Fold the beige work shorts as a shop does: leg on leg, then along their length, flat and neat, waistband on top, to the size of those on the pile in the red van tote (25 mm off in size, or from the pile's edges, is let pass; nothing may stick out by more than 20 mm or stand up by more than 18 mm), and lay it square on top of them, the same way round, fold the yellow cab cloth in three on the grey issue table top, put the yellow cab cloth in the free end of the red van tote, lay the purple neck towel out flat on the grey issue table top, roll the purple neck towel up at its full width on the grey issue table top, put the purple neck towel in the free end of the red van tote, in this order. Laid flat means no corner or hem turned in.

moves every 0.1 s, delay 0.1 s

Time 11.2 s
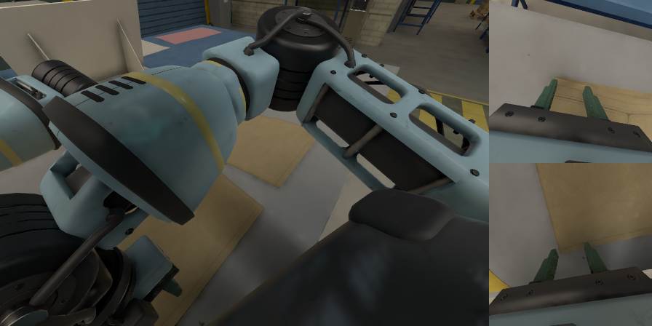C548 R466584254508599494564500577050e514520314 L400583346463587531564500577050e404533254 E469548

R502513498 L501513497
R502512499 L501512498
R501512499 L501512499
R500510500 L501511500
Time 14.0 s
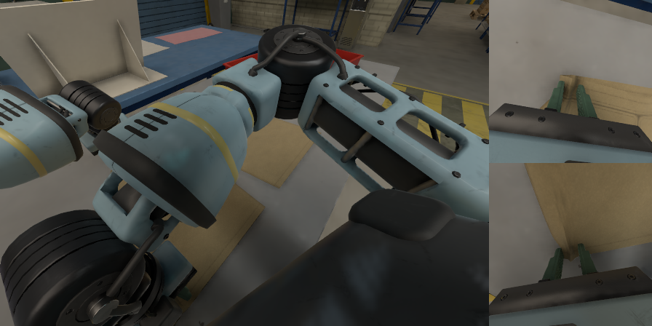C548 R470592256507600494564500577029e516524317 L403591347463588531564500577024e406538256 E469548

R500502500500500500497
R500502500499500500497 L499502500500500499497
R500502500499500500497
R500502500499500500497 L499503500499500500497
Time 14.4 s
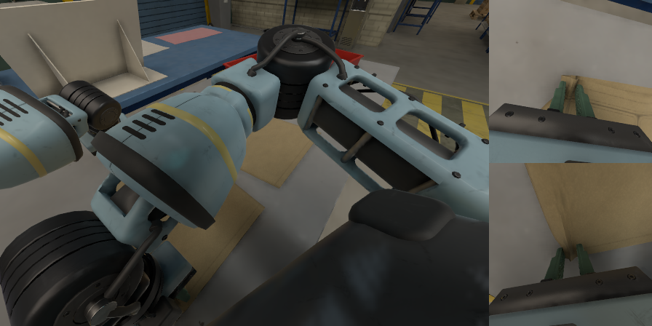C548 R470592256508600494564500577024e515524317 L403591347463588531564500577019e406538256 E469548

R500502500500500500497
R500503500500500500497 L499503500500500500497
R500503499500500500490 L499503500500500500492
R501502500499500500490e501497499 L500502500500500500493
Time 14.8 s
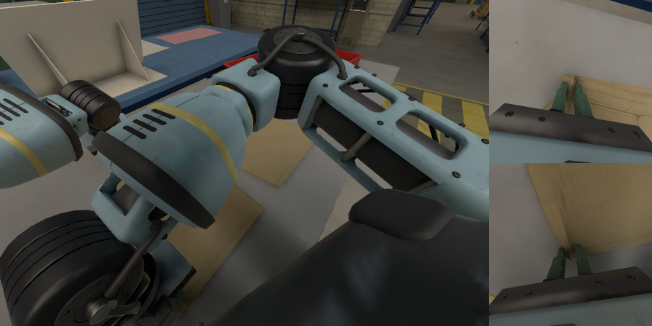C548 R469592256507600494564500577020e515524317 L403591347463588531564500577015e406538256 E469548

R502502501499500500494e502499501 L501502501500500500495
R502502502500500499495e502501502 L500503502
R502502503e502501501 L501502502e503497502
R502502503 L501502502
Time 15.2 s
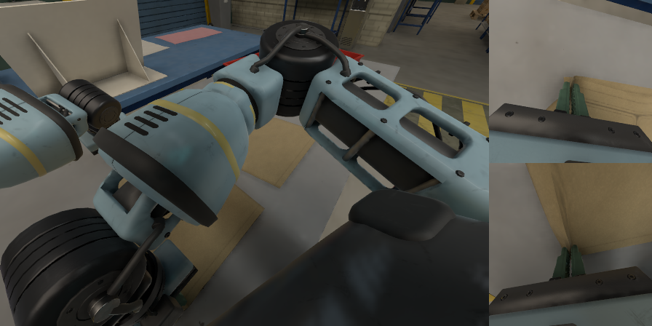C548 R470591256507600494564500577006e516523317 L403591347463587531564500577006e407538256 E469548

R502502503 L501502503
R502502502499500500490 L501502502499500499490
hold
L500502500500500500500
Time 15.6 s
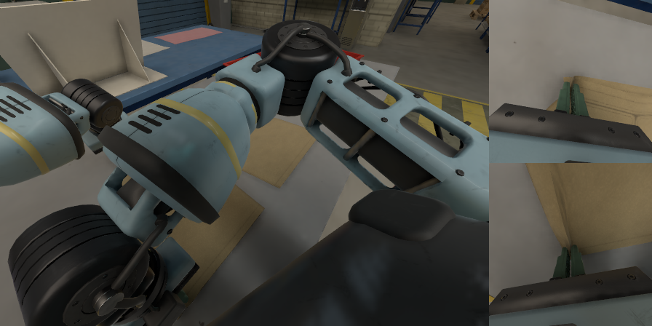C548 R471592257507600494564500577005e517523318 L404591348463588531564500577005e408537257 E469548

hold
hold
R501495501 L500499501
R502488502499500501500 L500496501
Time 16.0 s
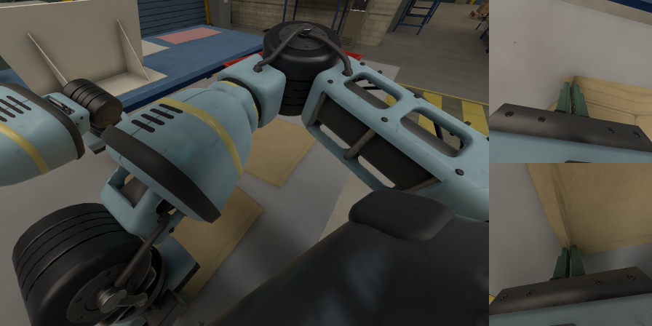C548 R471592257507600493564500577005e517523318 L404591348463588531564500577005e408537257 E469548

R502482503498500502500 L501493501500501500500
R503479503497500502500 L501490501
R504476504496500502500 L501489501500501500500
R505475506496500503500 L501489502500501500500
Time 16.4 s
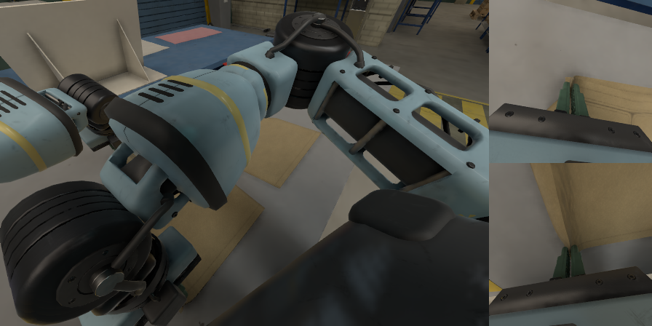C548 R472585258505599491564504577005e521521319 L404588348463588531565500576005e408536256 E469548

R506476507496501503500 L501489503500502500500
R507477508496502503500e522492508 L502488503500502500500
R507478509495502504500e526495510 L502488503500502500500
R507479510494503505500e528498510 L503489504500502500500
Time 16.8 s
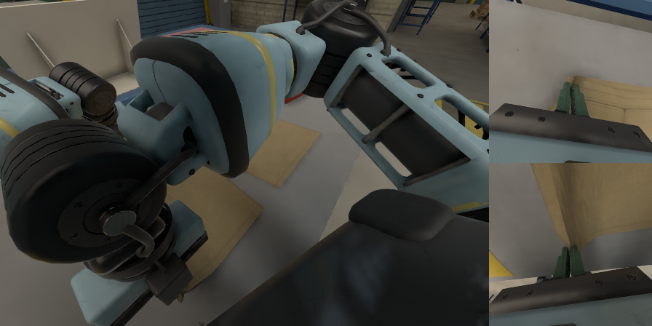C548 R474574261500599485565511575005e530518323 L405584349464588532567500574005e409534257 E469548

R508481511494504505500e529501510 L503491505500503500500
R509483512495504504500e528502509 L504491505
R509486512495503504500e528503508 L504492505500502500500
R509488512496503504500 L504493505500502500500
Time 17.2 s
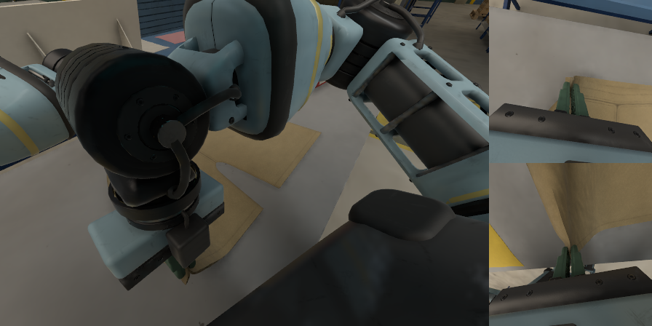C548 R478566266492597477567522571005e542518327 L406579351466588533569500572005e410532258 E469548

R508491510497502503500 L503495504500502500500
R506493508497502502500 L502495504
R503497505 L501498502501501500500
L501499501
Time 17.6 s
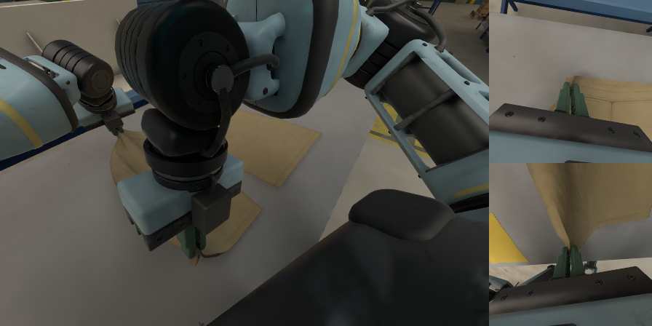C548 R481562270486595473568529567005e552519329 L408577353466588534571500570005e413531259 E469548

hold
hold
hold
hold
hold
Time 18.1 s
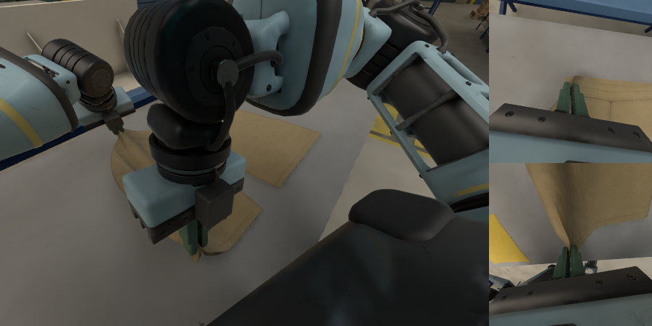C548 R481561271486595472568529567005e552519329 L408576353467588534571500570005e412531259 E469548

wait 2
B500499501
B501496501
B501492502
B502489504
B503486506
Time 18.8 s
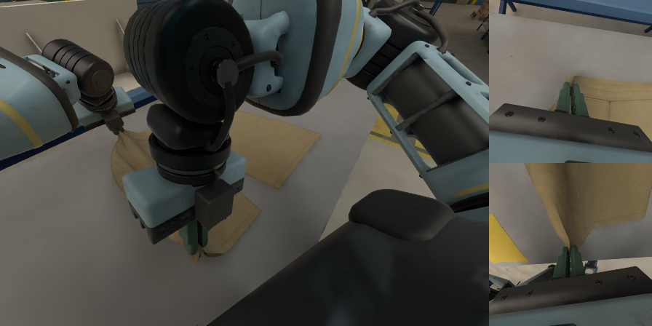C548 R482562271486595472568529567005e552519328 L408576353467588534571500570005e412531258 E469548

B503482506
B504479507
B504477508
B505474509
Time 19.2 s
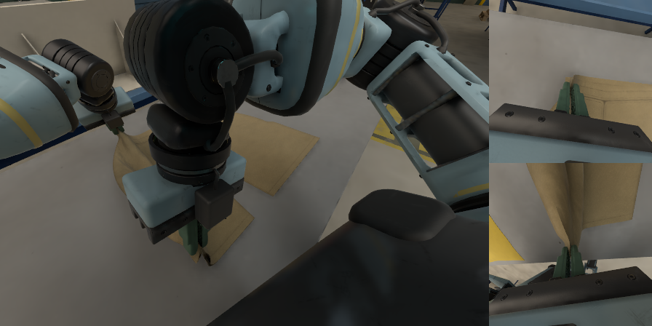C548 R481561271486595473568529567005e552519328 L408576353467588534571500570005e411531258 E469548

B505472510
B506469511
B506467512
B507465513
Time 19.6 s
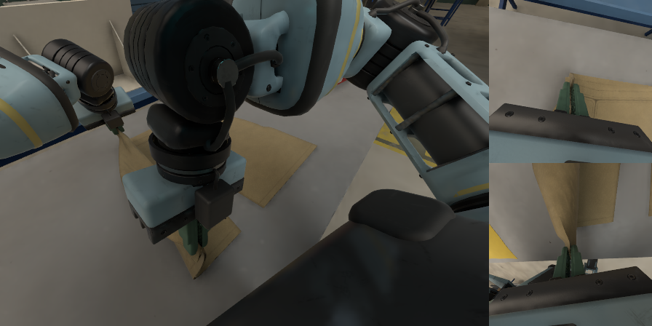C548 R481561271486595473568529567005e552519328 L408576353467588534571500570005e411531258 E469548

B507464513
B507463513
B507462514
B508461514
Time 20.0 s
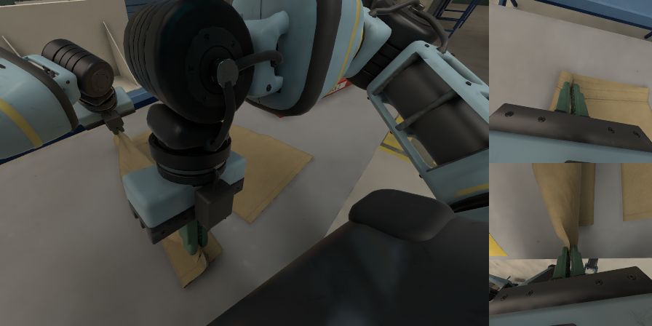C548 R481561271486595472568529567005e552519327 L408576353467588534572500570005e411531258 E469548

B508460514
B508460514
B508461514
B507461514
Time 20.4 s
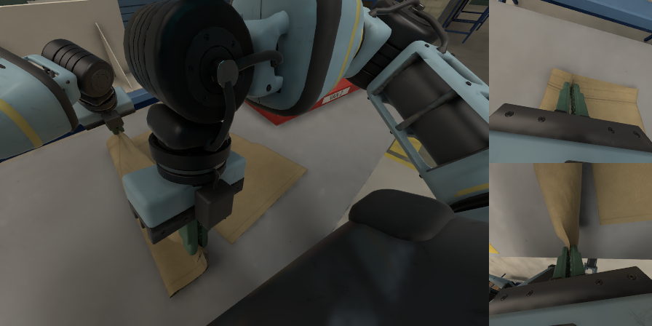C548 R481561271486595472568529567005e551519327 L408576353467588534572500570005e411531258 E469548

B507462514
B507463513
B507464513
B507466512
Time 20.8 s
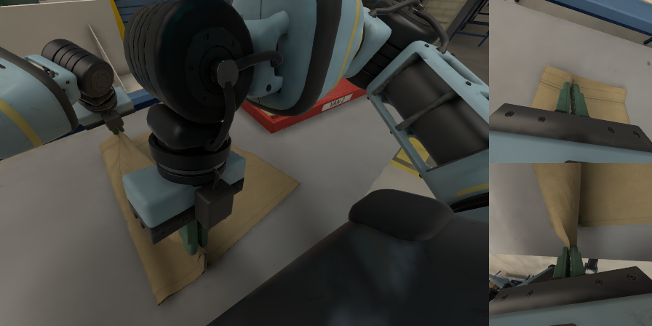C548 R481561271486595472568529567005e551519327 L408576353467588534572500570005e411531258 E469548

B506468511
B506470511
B505472510
B505475509
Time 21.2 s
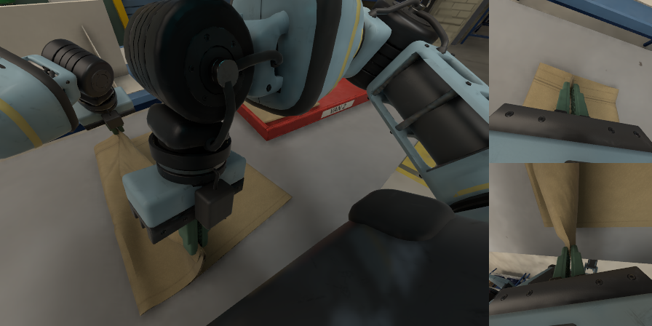C548 R481561271486595472568529567005e552519328 L408576353467588534572500570005e411531258 E469548

B504478508
B504481507
B503483506
B502486505
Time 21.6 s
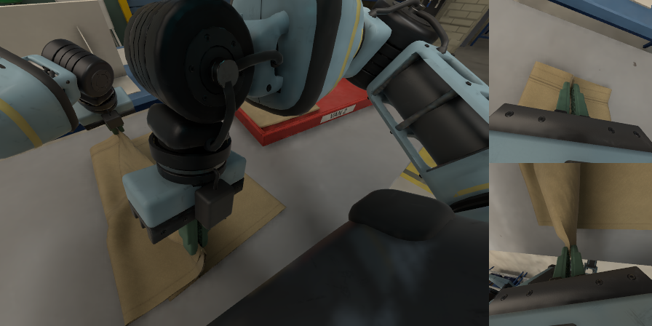C548 R481561271486595472568529567005e552519328 L408576353467588534572500570005e412531258 E469548

B502490504
B501494502
hold
hold
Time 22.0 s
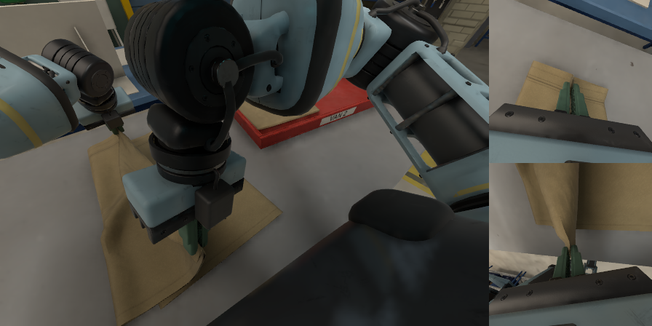C548 R481562271486595472568529567005e552519329 L408576353467588534572500570005e412531258 E469548

hold
hold
hold
hold
R504501503499500501500 L502500501500501501500
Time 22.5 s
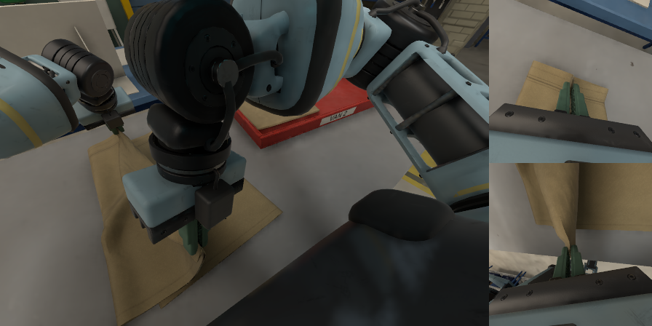C548 R481562271486595472569529567005e552519329 L408576353467588534572500570005e412531259 E469548

R508502506497501502500 L504501503499501501500
R512503510496502503500 L506501505499502502500
R514505512495502503500 L506502505499502503500
R516507512494502504500 L506502505499503503500
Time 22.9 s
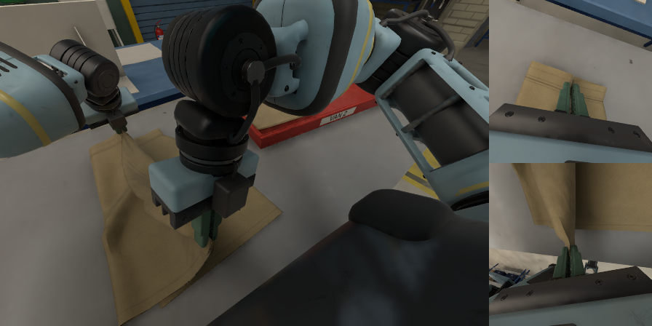C548 R485563274482593469569534564005e559522330 L410577354466587534573502568005e414531260 E469548

R517508513494502504500 L508503506498503503500
R517510514494503504500 L508504506498503503500
R517511514493503505500 L508505506498503503500
R517513514493502505500e540517493 L507505506498503504500
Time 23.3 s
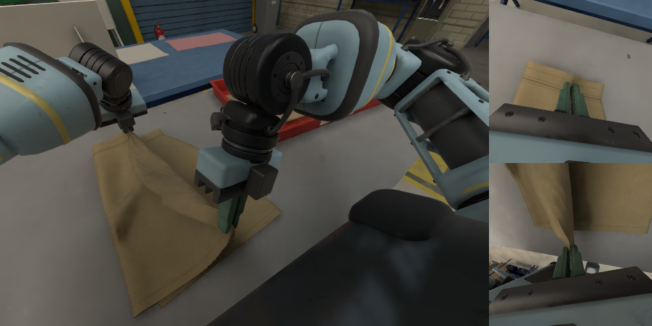C548 R492567280475589461569544558005e574531330 L413578356463587534576507565005e419532262 E469548

R516515514494501505500 L507505506499503504500
R516517514494501504500 L507506506499503504500
R515518514494501504500 L506507506499503505500
R514519513495501504500 L507507506500502505500
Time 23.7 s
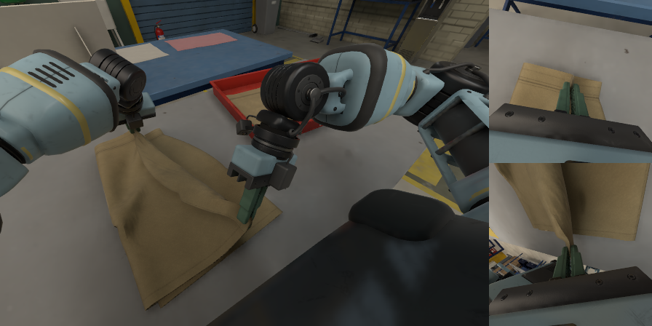C548 R500573286468583454566554552005e590538327 L416581359460585533578513561005e425533265 E469548

R512520511495501504500 L505507505500502504500
R511520510496501504500 L504507504500502503500
R509519509496500503500 L504508504500502503500
R507516508497500503500 L504507503500501503500
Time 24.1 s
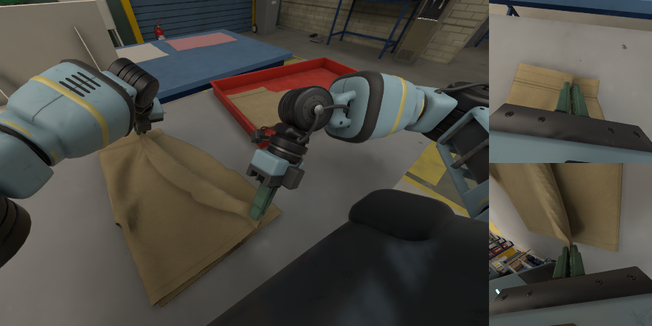C548 R505582291463578449563561547005e601545321 L418584361456583534579517559005e430536266 E469548

R506513506497500502500 L502505502500501502500
R503507503 L501502501500501501500
R501502501
hold
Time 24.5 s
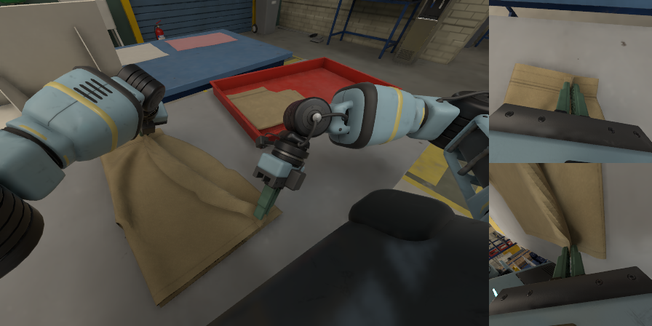C548 R507586293461575447562564545005e605547319 L419586362455582535579519558005e432537267 E469548

hold
R500500500500500500529 L500500501500500500531
R500499500 L500500501500500499500
R501499501 L501500501501500499500
R502498501 L501499500501500499500
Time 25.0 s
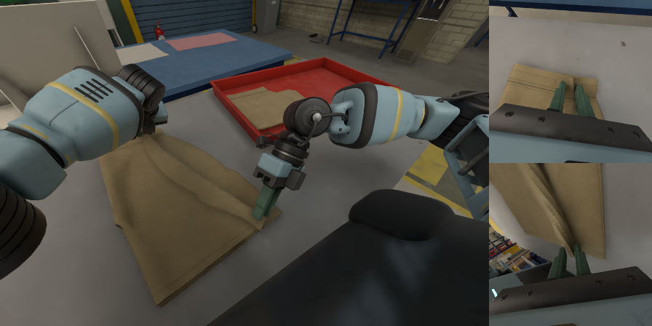C548 R507586293461575447562564545024e605547319 L419586362455582535580519558027e432537267 E469548

R502498502 L501498501501500499500
R503497502 L502497501501500498500
R504496503 L503497501501500498500
R505494504 L503495501502500498500
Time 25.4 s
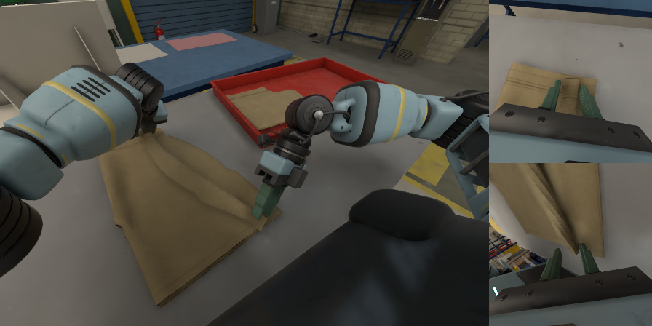C548 R508585294461575447562564545034e606547318 L420585362457583536580516558036e431537267 E469548

R506492506501501500500 L503493501502500497500
R507490507502501499500 L503491500502500497500
R507489509505501497500 L503489498502500496500
R507487511508502495500 L504487497502500495500
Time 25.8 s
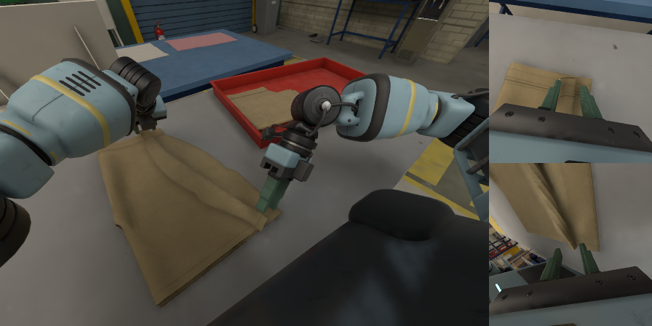C548 R510582296461576448562563546034e609545317 L421582362460583538580512558036e429535266 E469548

R507483512509502494500e497487502 L503483495502500495500
R507480514509502493500e497485503 L504479494502500495500e486485494
R507478515509502493500e494485504 L503475492502500495500
R507477514509502494500 L503475491501500496500
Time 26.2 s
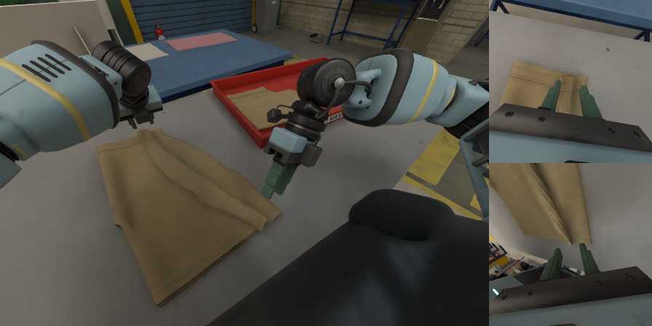C548 R514575301466585459569552551034e608540317 L423575361466584541581504559036e423531264 E469548

R504485509 L502484494500500497500
R501494504502501499500
hold
hold
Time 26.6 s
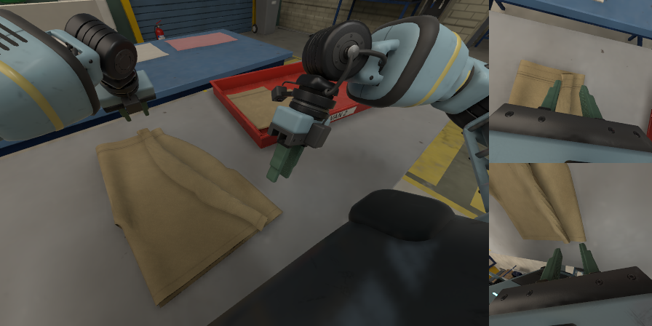C548 R516568305471590467573544553034e607536318 L424567358470585542581500559036e420526262 E469548

B500499500
B502495501
B505488502
R501501501 B508481504
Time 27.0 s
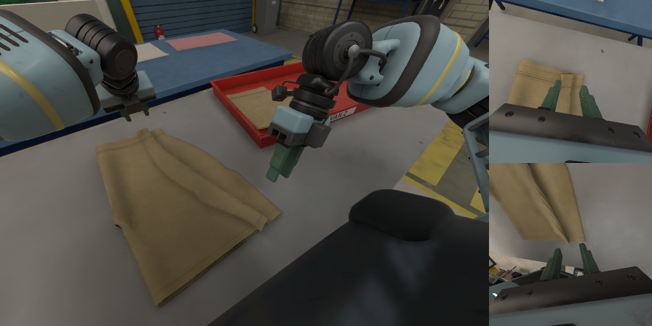C548 R516568305471590467573543553034e607536318 L424567358470585542581500559036e420527262 E469548

B511474505
B512470505
B512469505
L500500500 B512470505
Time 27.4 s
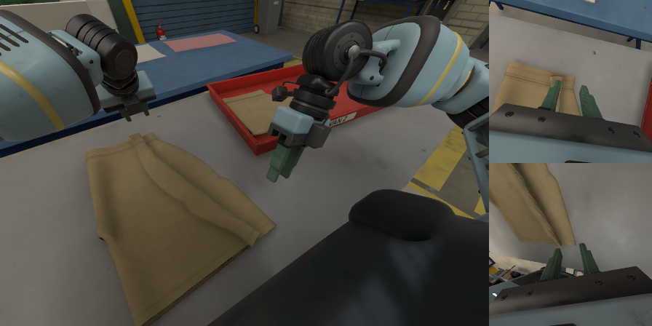C548 R516568305471590467573544553034e607536318 L424568358470585542581500559036e420527262 E469548

B511474505
B508481504
B504489502
hold
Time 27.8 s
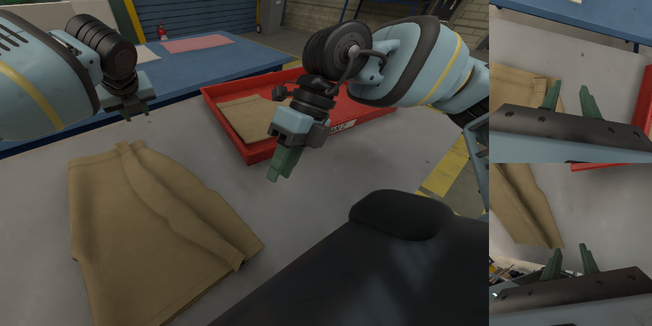C548 R516568305470589467573544553034e607536317 L424568358469586542581500559036e419526261 E469548

hold
hold
hold
hold
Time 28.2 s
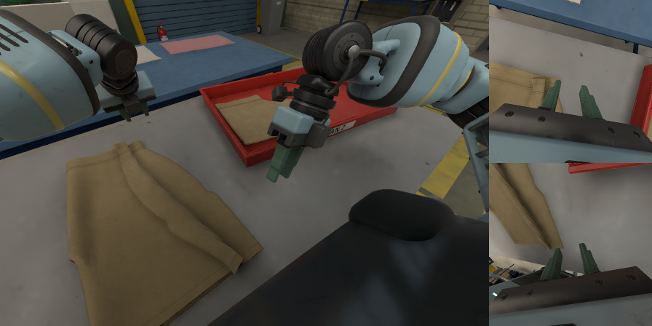C548 R516568305470590467573544553034e607536318 L424568358470585542581500559036e420527262 E469548

hold
hold
R496500499501502499540 L500500497500503500540
R492500497501504498540 L500500494499506500540
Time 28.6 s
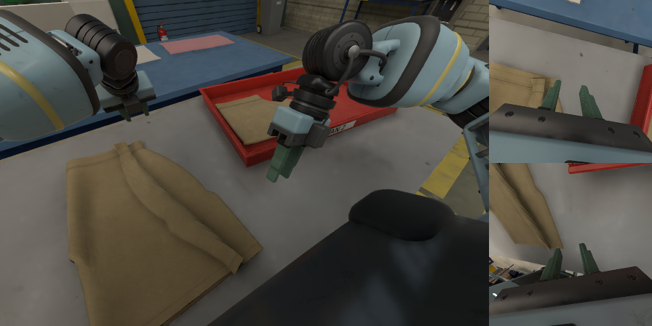C548 R516568305470590467573543553034e607536318 L424568358470585542581500558037e420527262 E469548

R488500496501506497540 L498501492498508500540
R486501496502507497540 L498501491498509499540
R485501495502508497540 L499501490498511499537
R484501494502509496534 L499501489498512499500
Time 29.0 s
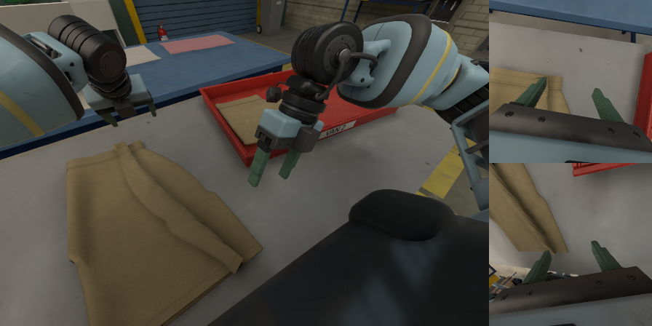C548 R510568303472592472579539546084e602535321 L423568354476587544588501548095e414527259 E469548

R483501494503510495500 L499502488498513500500
R481501494503510495500 L498502487498514500500
R480501494503511495500 L498502487497515499500
R480501493503511495500e471489509 L498502486497516499500
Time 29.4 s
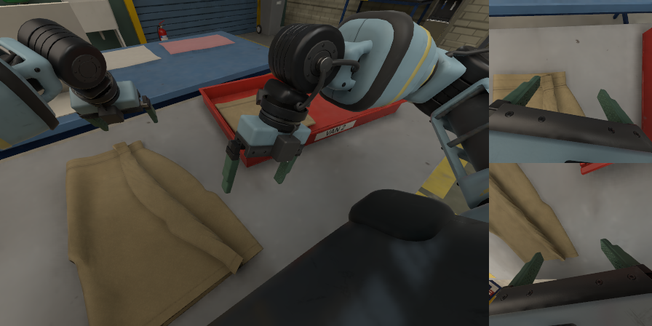C548 R503569301475594479588532535110e592533325 L423568349485588545596502529110e405528254 E469548

R479501493503512495500e469485508 L499503486497516499500e484500487
R478502492503512495500 L498503485497517499500e484500486
R478502492504512495500 L497501486498517499500
R478503492504513494500 L497505485497517499500
